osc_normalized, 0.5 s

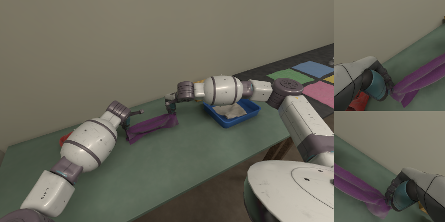R 861 -201 130, 7 -1 -100, 98 -17 7, 0, tips 22 53 152, 30 69 155, 6 65 153. L 910 78 130, 6 -1 -100, -98 16 -6, 0, tips 22 -52 151, 29 -69 155, 6 -65 153. Base. Camera 242 221 773, 64 -41 -65, -57 -82 -5

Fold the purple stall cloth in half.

[-0.255, 0.047, -0.165, -0.024, -0.157, 0.001, 1.00, 0.000, 0.000, 0.000, 0.000, 0.000, 0.000, 0.000, 0.000, 0.000, -0.254, 0.047, -0.165, -0.024, -0.167, 0.002, 1.00, 0.000, 0.000, 0.000, 0.000, 0.000, 0.000, 0.000, 0.000, 0.000, 0.000, 0.000, 0.000]
